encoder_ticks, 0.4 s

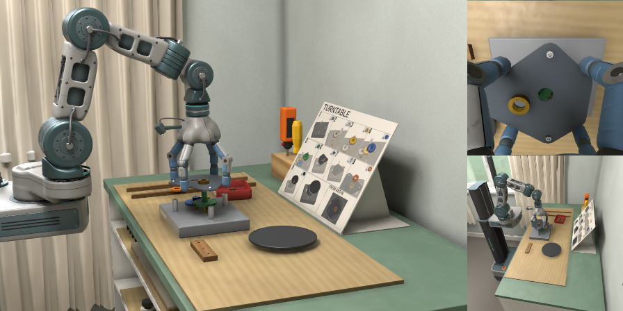R joints 71 -74 6 115 1 58 -42, 440 -142 129, 0 -1 -100, 71 70 0, 129, tips 0 -73 158, 74 0 158, 0 74 158, -74 0 158. Torso joints 582. Base. Camera -41 -1891 578, 30 93 -21, 95 -32 -2
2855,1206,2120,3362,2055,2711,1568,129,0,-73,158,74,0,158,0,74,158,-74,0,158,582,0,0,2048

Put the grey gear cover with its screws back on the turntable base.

2836,1198,2142,3377,2048,2674,1600,114,0,-55,158,43,0,157,0,45,158,-43,0,157,582,0,0,2048
